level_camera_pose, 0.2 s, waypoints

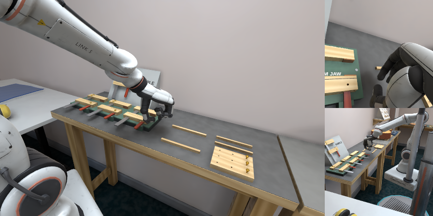R -3 338 589, 6 100 4, 86 -7 50, 3, tips 24 49 155, 25 85 157, 9 62 105, -14 57 94, -30 55 84. Base. Camera 392, 3 42 91, 100 -6 0
R499585397506600504586493550003t500500500i500500500m500500500r500500500l500500500 B500500500

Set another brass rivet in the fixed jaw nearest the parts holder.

R514584389508600505584491553002m500501500l501500499
